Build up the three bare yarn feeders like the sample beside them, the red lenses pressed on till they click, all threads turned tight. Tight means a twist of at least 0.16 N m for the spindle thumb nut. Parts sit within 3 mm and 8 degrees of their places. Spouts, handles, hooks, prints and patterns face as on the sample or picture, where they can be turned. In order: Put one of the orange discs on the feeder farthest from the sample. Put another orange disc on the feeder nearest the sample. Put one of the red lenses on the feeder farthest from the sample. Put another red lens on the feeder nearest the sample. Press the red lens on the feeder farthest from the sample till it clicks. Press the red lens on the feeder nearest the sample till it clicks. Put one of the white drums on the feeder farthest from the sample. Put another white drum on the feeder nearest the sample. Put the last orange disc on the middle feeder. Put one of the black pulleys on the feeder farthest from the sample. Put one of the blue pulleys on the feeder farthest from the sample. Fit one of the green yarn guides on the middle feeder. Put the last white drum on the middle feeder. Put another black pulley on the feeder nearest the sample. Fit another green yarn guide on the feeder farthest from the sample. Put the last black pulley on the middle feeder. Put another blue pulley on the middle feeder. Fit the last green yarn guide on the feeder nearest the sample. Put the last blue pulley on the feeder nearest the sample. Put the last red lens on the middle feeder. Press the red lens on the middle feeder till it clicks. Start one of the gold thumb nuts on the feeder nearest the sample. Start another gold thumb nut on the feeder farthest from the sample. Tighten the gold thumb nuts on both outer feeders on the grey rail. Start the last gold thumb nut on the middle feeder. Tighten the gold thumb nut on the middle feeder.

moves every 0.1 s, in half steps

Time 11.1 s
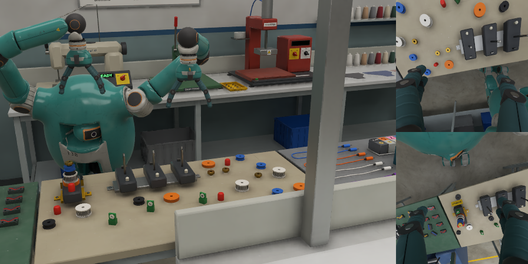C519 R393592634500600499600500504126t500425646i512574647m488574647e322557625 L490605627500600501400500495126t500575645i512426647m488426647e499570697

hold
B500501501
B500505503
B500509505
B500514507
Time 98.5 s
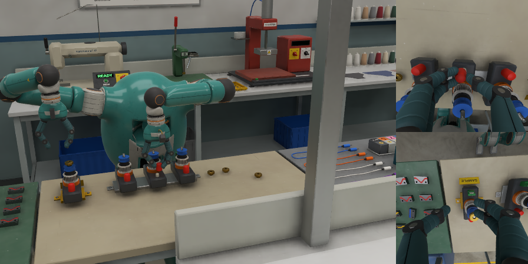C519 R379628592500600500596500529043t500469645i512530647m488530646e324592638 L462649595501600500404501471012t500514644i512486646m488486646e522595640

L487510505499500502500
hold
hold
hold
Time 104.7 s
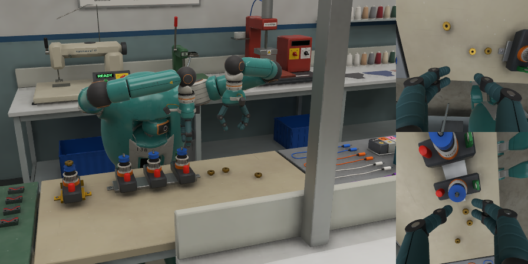C519 R491637619500600501485499599035t500474645i512526647m488525647e418590610 L533631642500600500404500471044t500531645i512470647m488470646e575590701

R593530523498464499500 L581490557
R580546518499464497500 L575492552
R554564513499468497500 L557492539
R532576507501470498500 L539494525
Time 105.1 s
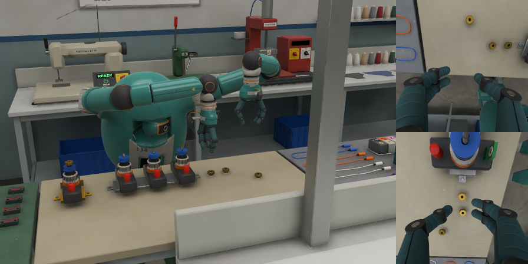C519 R509647623500600500460500591035t500474645i512526647m488525647e434596617 L549629652499600500404499471044t500531645i512470647m488470646e577591719

R514568502501476498500e512534499 L519498511
R504550500498482499500 L505500503
R500524500498490499500
hold
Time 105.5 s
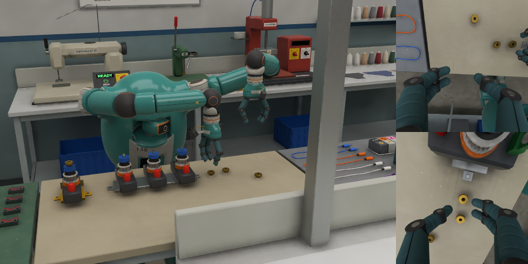C519 R511658623501600500447500585035t500474645i512526647m488525647e436602616 L551629654500600500404500471044t500531645i512470647m488470646e577591721

R500500500
L500500500
R500504500
R497520501
R497538501
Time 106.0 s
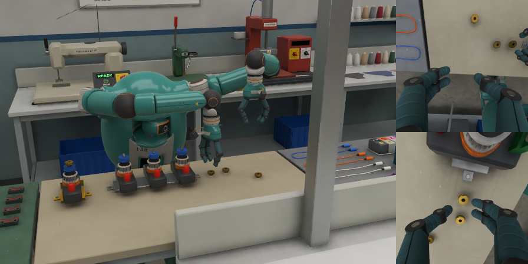C519 R510659623501600500447500585035t500474645i512526647m488525647e435603616 L551629654500600500404500471044t500531645i512470647m488470646e577591721

R498542499
R500540500
R499528502
R499518502t500503500i500496500m500496500
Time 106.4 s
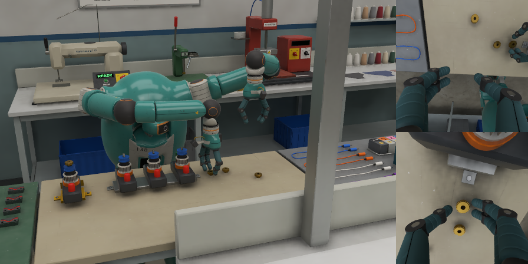C519 R510668624501600500447500585035t500474645i512526647m488525647e435608615 L551629654500600500404500471044t500531645i512470647m488470646e577591721

R501508498t500511500i500488500m500489500
R500504500t500509500i500492500m500492500
R500502500t500504499i500496499m500496499
Rt500508497i500494497m500494497
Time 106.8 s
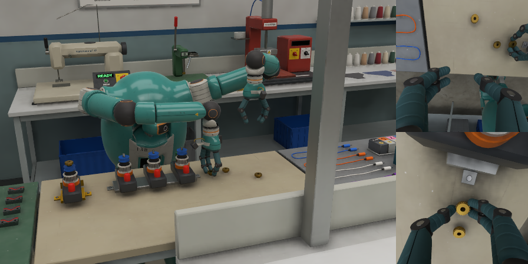C519 R510669624501600500447500585022t500480645i512519647m488519647e435609615 L551629654500600500404500471044t500531645i512470647m488470646e577591721

Rt500513494i500489496m500490496
Rt500514494i500489496m500489496
Rt500514495i500489497m500489497
R500494500i500489496 L499502497t500496500i500504500m500504500
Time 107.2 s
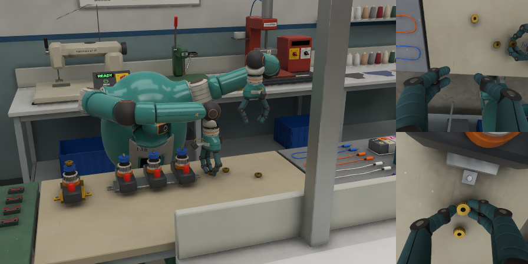C519 R510669623501600500447500585019t500482644i512518646m488518646e435609615 L551629654500600500404500471044t500531645i512470647m488470646e577591721

R500474500 L500514482500492500500t500497500i500502500m500502500
R500450500m500489496e498466504 L502526463500482500500t500492498i500506499m500506499
R500424500e501454507 L502538445500474500500t500499500i500501500m500501500
R498406499e497446510 L503548435500468500500t500493499i500506499m500505499
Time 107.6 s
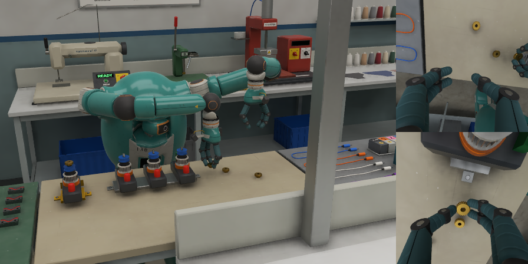C519 R510659624501600500447501585018t500482644i512518646m488517646e435602616 L552634647500600500408500460034t500526644i512474646m488474646e577592715

R492406498502494501500 L502550432498466499500t500502501i500499500m500499501
R481412493500490500500 L503552430498464499500i500499501
R458432486500488500500 L504550431500466500500t500503501i500498501m500498501
R438444481500488500500 L503550430500466500500
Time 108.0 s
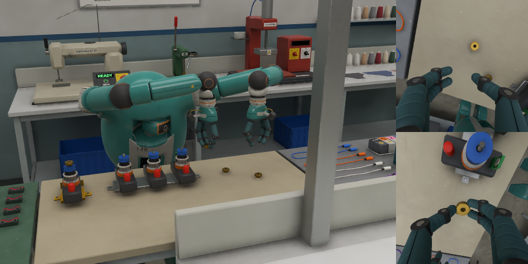C519 R505640622501600500442501581018t500482645i512518646m488517646e431593615 L552645631500600501422500437036t500527645i512474647m488474647e577595701

R419464474500488500500e426480464 L502550432498466499500
R407478471502488501500e412490462 L501548438498468499500e488512446
R402488468502486501500e409500463 L501542456498474499500
R402494468500486500500e406504468 L501532474498482499500
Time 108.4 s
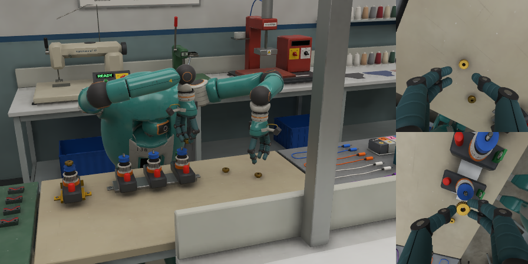C519 R486634616501600500434501576018t500482645i512518646m488517646e412591607 L552655618500600500439500421036t500527646i512474647m488474647e575598690

R399496469499486502500e406506475 L501520489
R399494469501488503500e402506482
R402496468502488501500e403506489
R404496469500486500500
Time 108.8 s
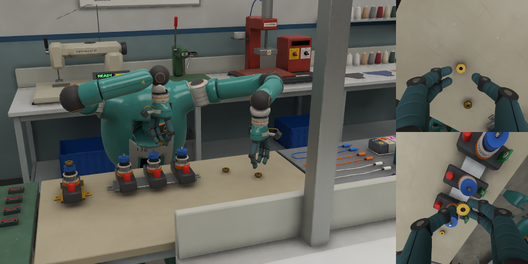C519 R466633610501600500428500570018t500482645i512518646m488517646e391592603 L552658617500600500442500419036t500527646i512474647m488474647e575599688

R402496468500486500500
R402496468501486503500
R406496470501488503500e413504514
R414498472500490500500e417500520
